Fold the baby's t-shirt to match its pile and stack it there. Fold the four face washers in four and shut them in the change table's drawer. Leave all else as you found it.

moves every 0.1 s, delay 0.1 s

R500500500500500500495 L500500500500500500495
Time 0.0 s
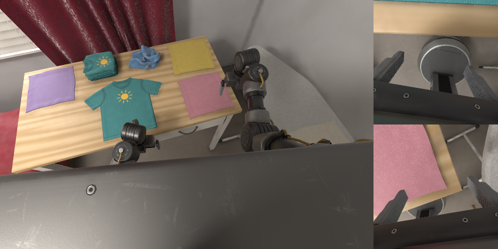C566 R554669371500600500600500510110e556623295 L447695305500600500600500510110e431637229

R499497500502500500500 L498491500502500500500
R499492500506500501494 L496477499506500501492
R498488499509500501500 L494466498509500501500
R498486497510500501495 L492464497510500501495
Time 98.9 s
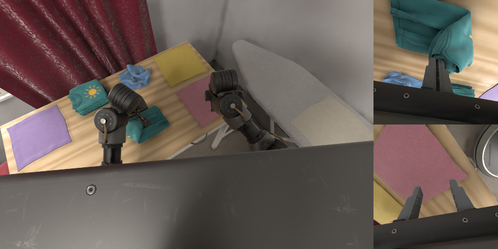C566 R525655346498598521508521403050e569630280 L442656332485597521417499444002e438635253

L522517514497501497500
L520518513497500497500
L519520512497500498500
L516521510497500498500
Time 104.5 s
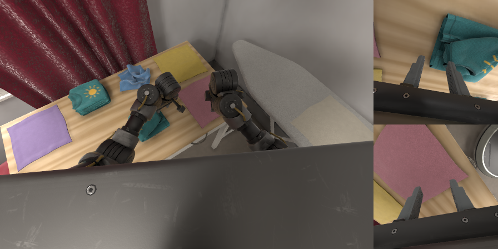C566 R525655346498598521508521403050e569630280 L467669348477597511423489437040e439625278

L494495497502495499497
L488490493505491497496
L483488491507489496500
L482488490507489496500
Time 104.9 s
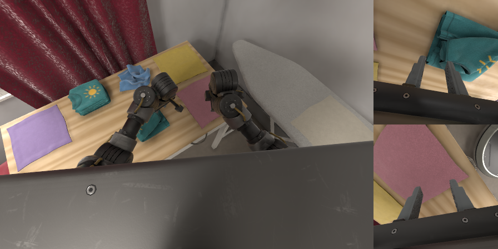C566 R525655346498598520508521402050e569630280 L464667346478597514428494431036e438627276

L482489491506488496500
L482490491506488496496
L483492491507489496500
L483493490507489496500
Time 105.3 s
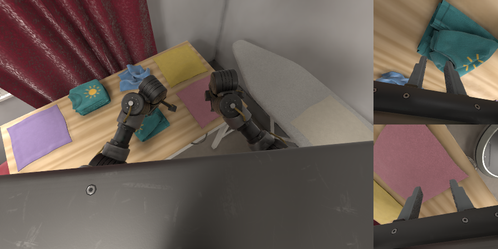C566 R525655346498598520508521403050e569630280 L457662343481596520440504420032e433630268

L482495489506489496500e482506481
L482497488506488496496
L481499488506487496500
L481500488505486496500
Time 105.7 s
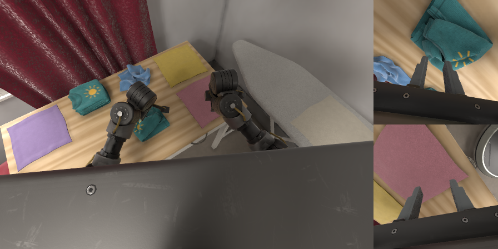C566 R525655346498598520508521403050e569630280 L449661338483595525454515412028e426633261

L481500488504485497500
L482500487504485497495
L481500487504485496500
L480500487504485496500
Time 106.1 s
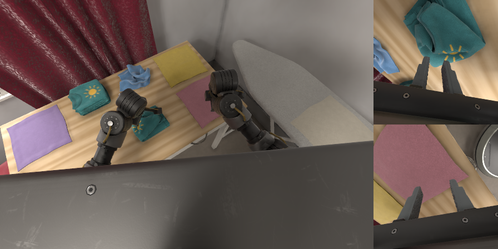C566 R525655346498598520508521403050e569630280 L442661333482594528474523406023e420634254

L479500487504485496500
L479500486504485497496
L479500486504485497500
L479500486504485496500
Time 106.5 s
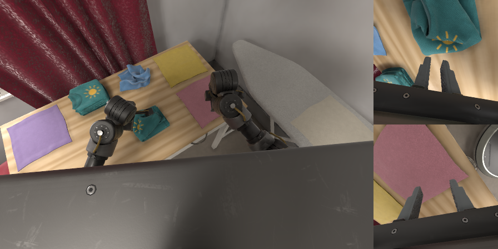C566 R525655346498598521508521403050e569630280 L434660328481594529496529404019e414634246

L478500486504485496500
L478500485504485496496
L477500485504485497500
L479500486504487497500
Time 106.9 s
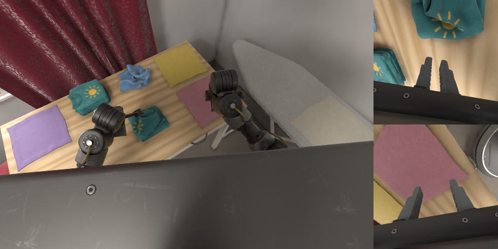C566 R525655346498598520508521403050e569630280 L425660322480593531518534408015e409634238

L486500491502491498500
hold
hold
hold
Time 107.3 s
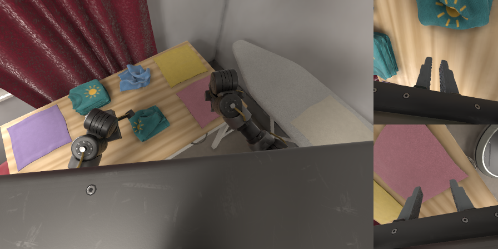C566 R525655346498598521508521403050e569630280 L420660319479593531528536411015e406633232

hold
L509501506500498498500
L518502512499497496497
L524503517499496495500
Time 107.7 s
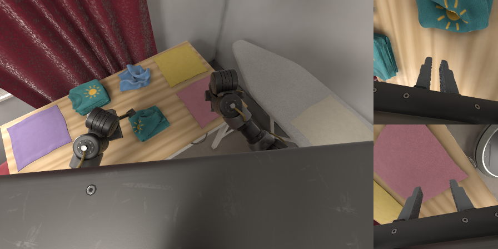C566 R525655346498598521508521403050e570630280 L422661321480593531530536412015e407633234

L525503518499495495500
L524502517499495495500
L523502516499495494500
L523502515499496494500
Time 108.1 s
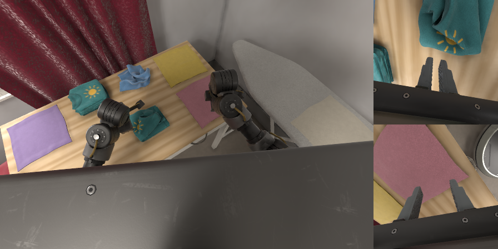C566 R525655346498598520508521403050e569630280 L432662327485595528538532413012e413635242

L523502515499496495500
L523502516499495495503
L523503517499495495497
L524503517499495495500
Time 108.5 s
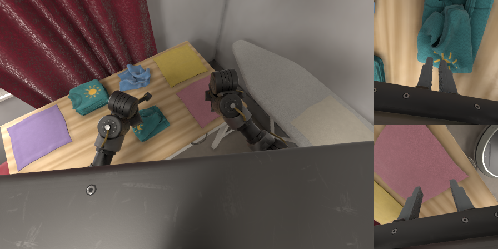C566 R525655346498598521508521403050e569630280 L441663334490596526546527416014e421635249

L523502516499496495500
L523502515499496494500
L521502515499496495500
L514501510499497497500
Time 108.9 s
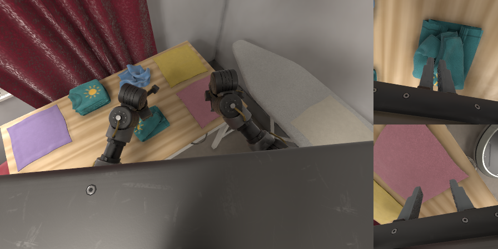C566 R525655346498598521508521403050e569630280 L450664340496597523553522418008e428634256

L506500504
hold
hold
hold
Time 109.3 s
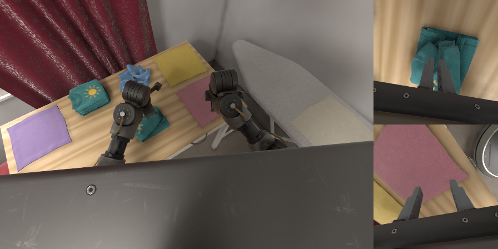C566 R525655346498598521508521403050e569630280 L453664342497597523555520419008e431633259

hold
L499507506498500500500
L497514511495500501500
L497518513493500501500
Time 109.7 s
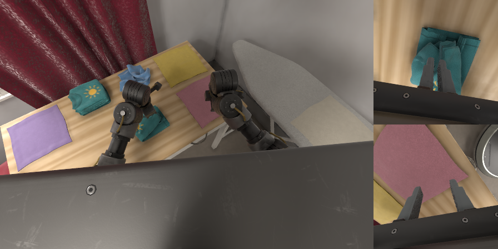C566 R525655346498598521508521403050e569630280 L452666344497598521555519419008e431633260

L497517512493499502500
L498516509493499502500
L498513506494500501500
L499513502496500500500
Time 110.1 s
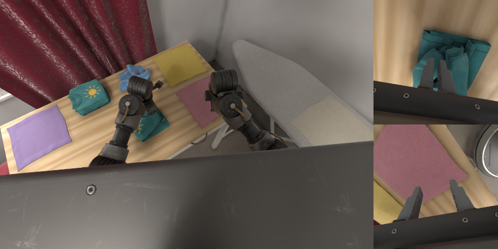C566 R525655346498598521508521403050e569630280 L451673348494599511555512417008e433631267

L500512500498500500500
L500512499499500499500
L500511500498500499500
L501511499498500499497
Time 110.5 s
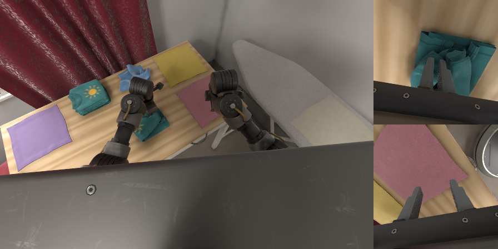C566 R525655346498598521508521403050e569630280 L451678348495600508555509417008e434630269

L501509499
hold
L500502499500500500508
hold
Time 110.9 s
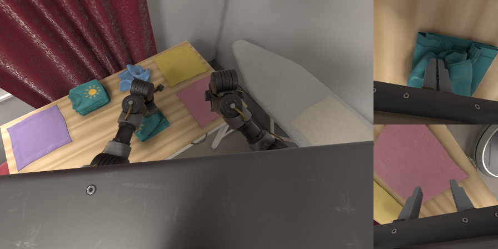C566 R525655346498598521508521403050e569630280 L451681348496600506555507417001e435630269

hold
hold
hold
hold
L501500499500500500509
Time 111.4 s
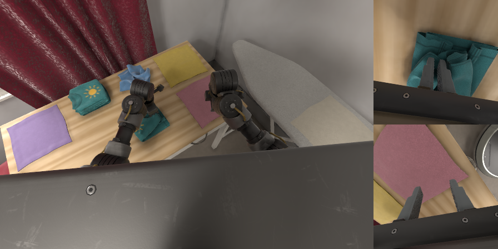C566 R525655346498598521508521403050e569630280 L451681348496600506555507417008e435630269

L502500498500500500518
L503500497
L503500497500500499509
L502500497
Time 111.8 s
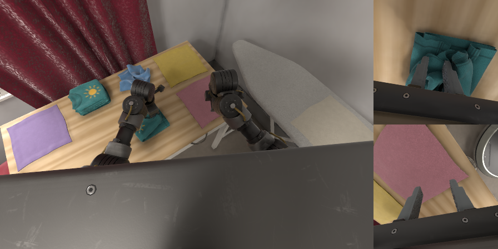C566 R525655346498598521508521403050e569630280 L452681347496600506555507417033e435630269

L502500497499500500509
L503500497
L503499498500500500509
L503500497
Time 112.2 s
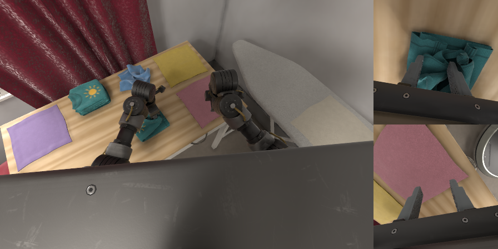C566 R525655346498598521508521403050e569630280 L453681346496600505555506417051e436630268

L503500497500500500509
L503500497
L502499498499500500509
L502500497
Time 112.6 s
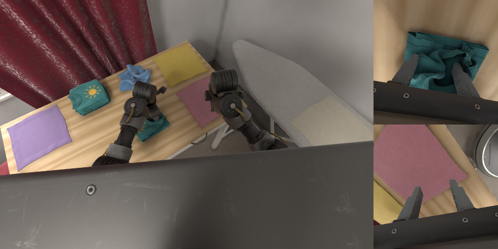C566 R525655346498598521508521403050e569630280 L454681345496600505555506417069e436631267

L503500498500500499509
L503500497
L503499497500500500510
L503500497
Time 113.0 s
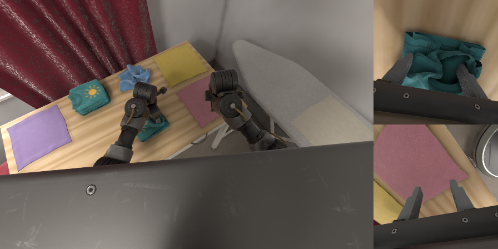C566 R525655346498598521508521403050e569630280 L455681344497600505555506417087e437631266

L503500497
hold
hold
hold
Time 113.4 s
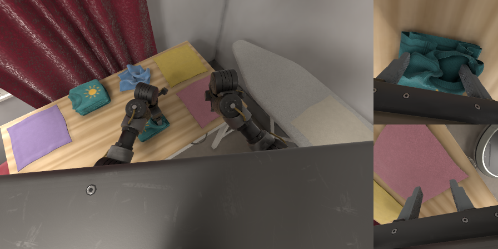C566 R525655346498598521508521403050e569630280 L456681343497600505555506417090e437631266

hold
L500494501500500500496
L500488502501500500492
L500485502501500501493
L500486500501500501500
L500488500501500501500
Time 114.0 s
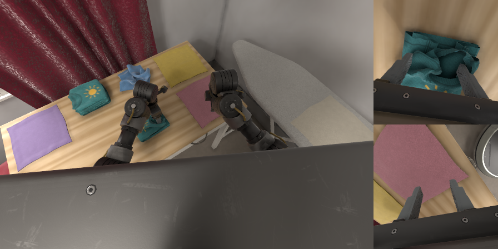C566 R525655346498598521508521403050e569630280 L456677343496600506555507417082e437631266

L500491500501500501485
L501494501
L501497500501500500473
L502498499
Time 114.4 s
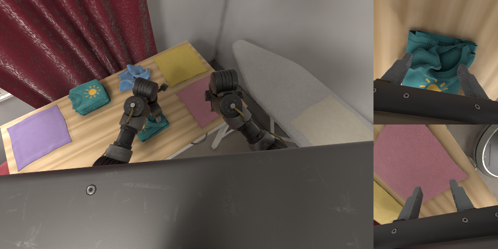C566 R525655346498598521508521403050e569630280 L457673344495600507555509417075e436631267

L502498497501500500483
L503498496
L503498495500500501488
L503498495
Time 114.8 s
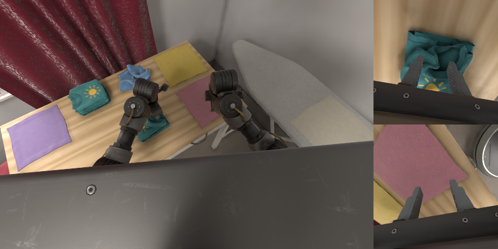C566 R525655346498598521508521403050e569630280 L457672343495600508555510417044e436631265

L504499494500500500488
L505499493
L505499493501500500490
L505499493
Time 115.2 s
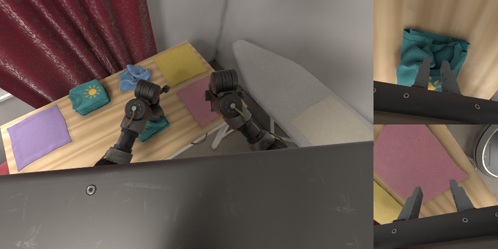C566 R525655346498598520508521403050e569630280 L459672340495600508555510417019e436632264

L505500492
L504500494
hold
hold
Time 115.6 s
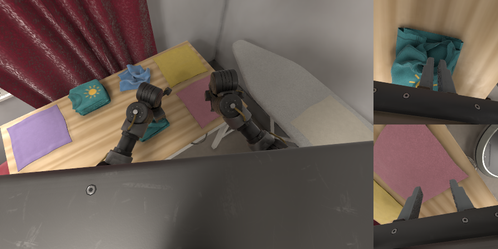C566 R525655346498598521508521403050e569630280 L461672338494599509555511417009e435632262

hold
L500504500499501500500
L499509499499503500500
L499511499499503500500
L498511499499503499500
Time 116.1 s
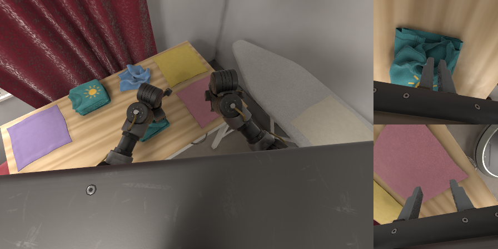C566 R525655346498598521508521403050e569630280 L461674337495600508554510416009e435632262

L498511499499503499500
L499511498499503500500
L499511498499503500500
L498511499499503500507
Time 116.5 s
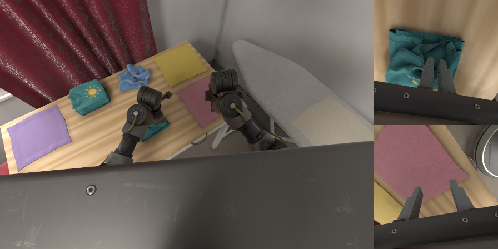C566 R525655346498598521508521403050e569630280 L460678337496600507550508414009e436633261

L499507501499503499500
L499503503499502499516
L500500504
L500499504500501500508
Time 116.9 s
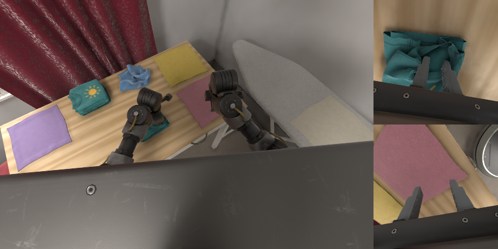C566 R525655346498598521508521403050e569630280 L460681337497600505547506412025e437633261

L500499504
L500500504500501500509
L500500504499501500500
L500500504499502500508
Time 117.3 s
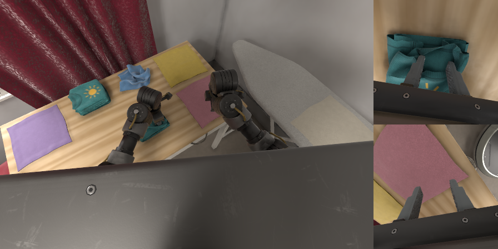C566 R525655346498598521508521403050e569630280 L460681339497600505546506411042e437632262

L500500504
L500500504500501500508
L499500504500501500500
L499500504500501500509
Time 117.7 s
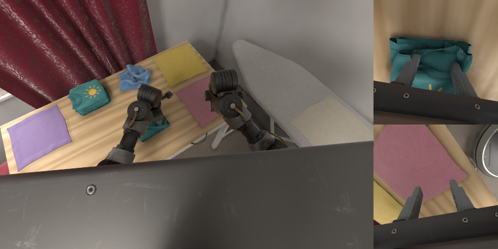C566 R525655346498598521508521403050e569630280 L460681340497600504544505410058e438632264

L499500504500501499500
L500500504499501499508
L500500504499501500500
L500500504500502500509
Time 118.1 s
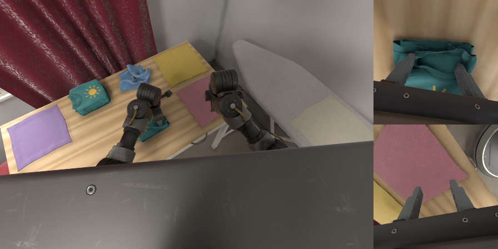C566 R525655346498598521508521403050e569630280 L460681342498600504543504410075e439631266

L500500503
L500500503500501500508
L500500504499501500500
L500500504
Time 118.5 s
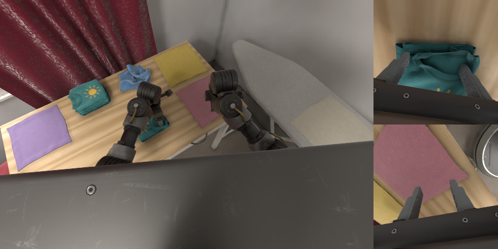C566 R525655346498598521508521403050e569630280 L460681343498600504541504409092e439630267

L500500503
hold
hold
hold
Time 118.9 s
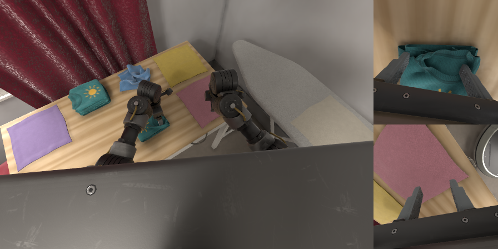C566 R525655346498598521508521403050e569630280 L459681345498600503540503409092e439630268

L500497503501501500497
L500494506501501501495
L500491506501500501500
L500491505501500501500
L500490503502500501500
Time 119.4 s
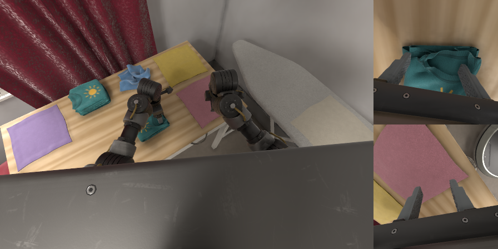C566 R525655346498598521508521403050e569630280 L459679346497600504540505408087e439629270

L499488501502500501496
L497485498504501501500
L494482496507502502500
L489480492508502502500
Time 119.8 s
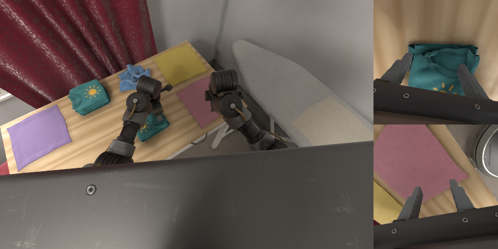C566 R525655346498598520508521403050e569630280 L459674347496600507539508408083e438630269

L485480488508502502497
L482482486508503502500
L481485485508503502500
L479489485506502503500
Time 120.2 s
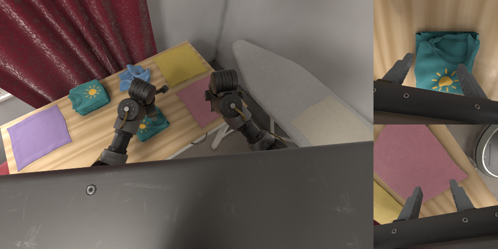C566 R525655346498598520508521403050e569630280 L454666343493598519536520409080e432633262

L478493485503501504500
L477496484502501505500
L475497482501500505500
L473497480501500505500e476501480
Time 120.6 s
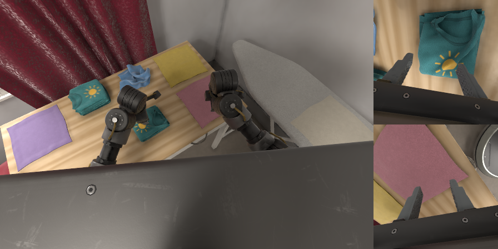C566 R525655346498598520508521403050e569630280 L445663337489596526532528410080e424634254

L471497478501501504500e476500478
L469498477502501504500e475500474
L470499478502501504500
L480499486501500503500
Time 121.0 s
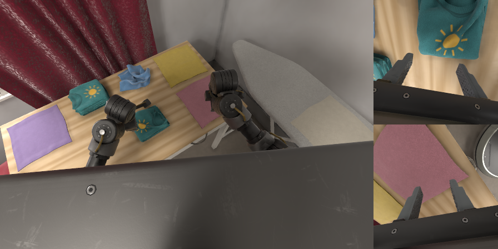C566 R525655346498598520508521403050e569630280 L434662328484595528530532410080e414634245

L492500494
L499500500
hold
hold
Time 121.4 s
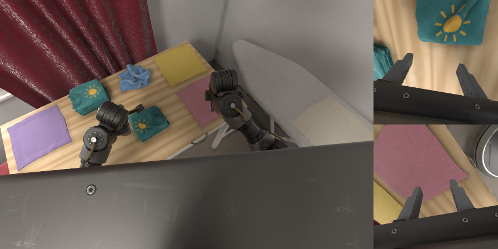C566 R525655346498598521508521403050e569630280 L428662324481594529529533410080e410634241

hold
L511505507498497498503
L523511514495495495505
L530514518494493494500
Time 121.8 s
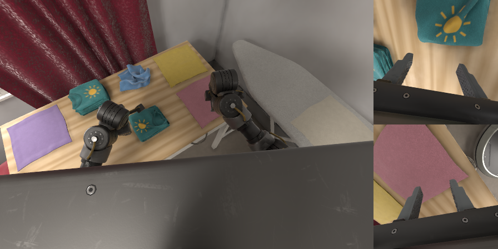C566 R525655346498598521508521403050e570630280 L430662325482594528530532410080e412634242

L529514517494493494507
L524514514494493495500
L520513511494493494500
L515513508495493494500
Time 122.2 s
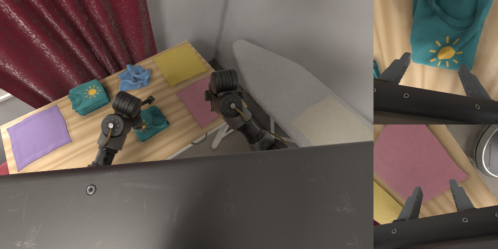C566 R525655346498598520508521402050e569630280 L440668332487598518541522411088e422635251

L512513505495493494500
L507514503495494495500
L504513502496497497503
L502513501497498498500
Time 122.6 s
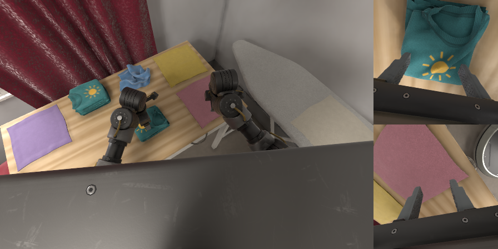C566 R525655346498598521508521403050e569630280 L446674334494599509551511415088e430634256

L502512501497498498500
L502513500497498497500
L501513500497498497497
L501513500497498498500
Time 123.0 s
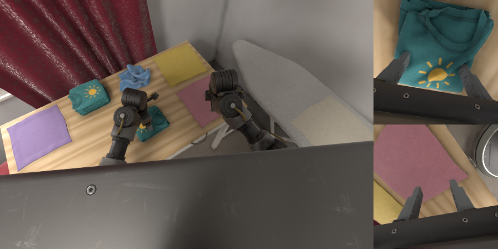C566 R525655346498598521508521403050e569630280 L447679335497600504553505416091e433634257

L501511500497499498509
L501507500
L500503500499499499500
hold
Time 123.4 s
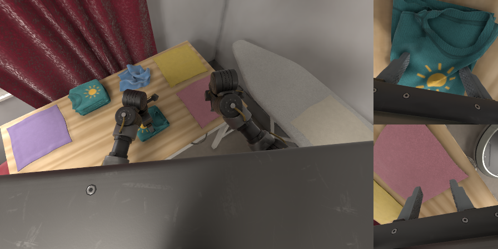C566 R525655346498598521508521403050e569630280 L447683335500600501555501416091e435634258

hold
hold
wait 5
L502501498500498500500
L505502496500495500500
